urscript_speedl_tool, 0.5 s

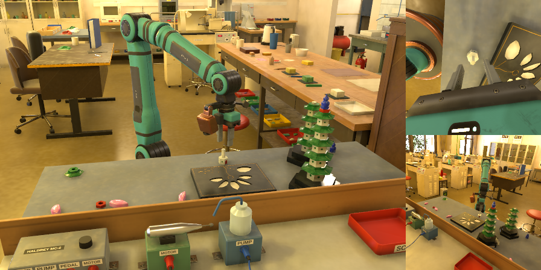R 84 526 1262, 0 100 0, 65 0 -76, 45. Camera 619, 0 37 93, 100 0 0

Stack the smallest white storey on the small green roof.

speedl(in_tool([-0.001, -0.001, 0.015, 0.00, 0.00, 0.00]), a=5)
rq_move(150)
